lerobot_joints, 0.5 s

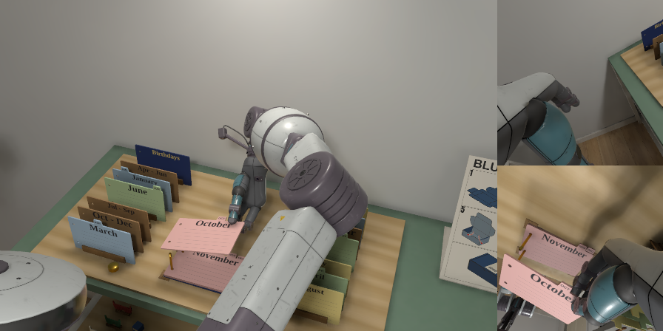R joints 153 25 -136 69 149 -116 42, 684 -193 141, -99 13 -6, 3 -20 -98, 0, tips 22 49 152, 34 68 154, 9 67 154. L joints 87 73 -9 113 76 -101 25, 632 493 242, 0 0 -100, -100 0 0, 119, tips 21 13 152, 30 -130 154, 6 -130 154. Torso joints 277. Base. Camera -190 -407 985, 78 16 -61, 21 -98 1
{"right_j1.pos": 153.2, "right_j2.pos": 25.0, "right_j3.pos": -136.3, "right_j4.pos": 69.4, "right_j5.pos": 149.2, "right_j6.pos": -115.7, "right_j7.pos": 42.4, "right_grip.pos": 0, "right_thumb_x.pos": 21.6, "right_thumb_y.pos": 48.8, "right_thumb_z.pos": 152.3, "right_index_x.pos": 33.7, "right_index_y.pos": 67.6, "right_index_z.pos": 154.3, "right_middle_x.pos": 8.8, "right_middle_y.pos": 67.1, "right_middle_z.pos": 153.8, "left_j1.pos": 86.9, "left_j2.pos": 72.8, "left_j3.pos": -9.0, "left_j4.pos": 113.0, "left_j5.pos": 76.3, "left_j6.pos": -101.2, "left_j7.pos": 25.0, "left_grip.pos": 100, "left_thumb_x.pos": 21.4, "left_thumb_y.pos": 13.5, "left_thumb_z.pos": 151.9, "left_index_x.pos": 29.9, "left_index_y.pos": -129.6, "left_index_z.pos": 153.6, "left_middle_x.pos": 5.8, "left_middle_y.pos": -130.1, "left_middle_z.pos": 154.5, "t1.pos": 276.7, "forward.pos": 0.0, "left.pos": 0.0, "turn_left.pos": 0.0}

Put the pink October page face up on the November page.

{"right_j1.pos": 151.4, "right_j2.pos": 24.1, "right_j3.pos": -137.6, "right_j4.pos": 68.7, "right_j5.pos": 150.0, "right_j6.pos": -115.1, "right_j7.pos": 41.7, "right_grip.pos": 0, "right_thumb_x.pos": 23.4, "right_thumb_y.pos": 60.6, "right_thumb_z.pos": 148.1, "right_index_x.pos": 32.5, "right_index_y.pos": 62.1, "right_index_z.pos": 152.0, "right_middle_x.pos": 8.5, "right_middle_y.pos": 61.5, "right_middle_z.pos": 151.1, "left_j1.pos": 86.6, "left_j2.pos": 72.8, "left_j3.pos": -8.8, "left_j4.pos": 113.0, "left_j5.pos": 76.4, "left_j6.pos": -101.0, "left_j7.pos": 25.0, "left_grip.pos": 100, "left_thumb_x.pos": 21.4, "left_thumb_y.pos": 13.5, "left_thumb_z.pos": 151.9, "left_index_x.pos": 29.9, "left_index_y.pos": -129.6, "left_index_z.pos": 153.6, "left_middle_x.pos": 5.8, "left_middle_y.pos": -130.1, "left_middle_z.pos": 154.5, "t1.pos": 277.0, "forward.pos": 0.0, "left.pos": 0.0, "turn_left.pos": 0.0}
